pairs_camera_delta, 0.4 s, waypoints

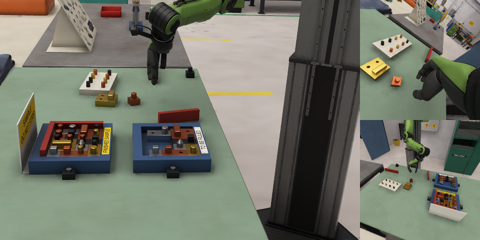R -79 -126 1495, -6 94 34, -11 -35 93, 33, tips 15 23 124, 24 71 126, 6 70 125, -10 40 66. Base. Camera 558, 4 -92 -39

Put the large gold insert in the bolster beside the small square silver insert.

position x=-44 y=-1 z=-1 rotation rx=-1.4 ry=-20.3 rz=-10.6 grip=+4 thumb thumb_x=+0 thumb_y=-2 thumb_z=+0 index index_x=+0 index_y=+2 index_z=-1 middle middle_x=+0 middle_y=+2 middle_z=+0 ring ring_x=+0 ring_y=+1 ring_z=-1 | base forward=+0 left=+0 turn_left=+0.0
